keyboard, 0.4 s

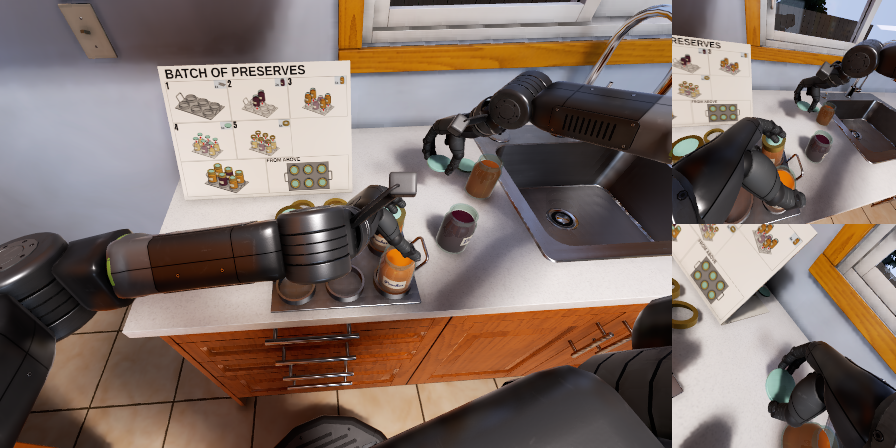R 233 448 561, 0 100 1, -45 -1 89, 48, tips 15 16 124, 24 79 125, 6 80 125, -10 41 57, -22 41 52. L 108 386 315, 69 72 10, 14 0 -99, 86, tips 15 3 124, 24 -97 125, 6 -97 125, -10 -40 66, -22 -39 59. Base. Head -20 50. Camera 563, 0 77 64, 100 0 0

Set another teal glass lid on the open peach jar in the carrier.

R> a38 r12 s78 q16 x15 ring 0 1 -1 L> a1 f43 s1 i4 q11 l13
